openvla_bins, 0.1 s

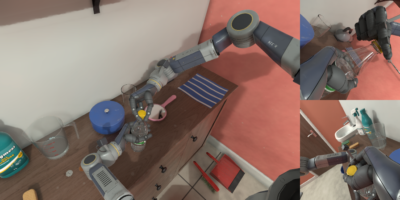R -31 66 626, 8 94 -34, -99 3 -14, 1, tips 17 32 123, 18 51 122, 6 46 60, -10 43 56, -22 42 51. L -8 121 712, 98 -7 18, 18 71 -68, 22, tips 16 -22 123, 21 -63 123, 4 -54 124, -12 -59 120, -27 -74 109. Camera 696, 7 -71 -70

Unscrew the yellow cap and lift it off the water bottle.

128 128 128 129 125 125 0 128 128 128 128 128 128 128 128 128 128 128 128 128 128 128 128 128 128 128 130 130 19 128 128 128 128 128 128 128 128 128 128 128 128 128 128 128
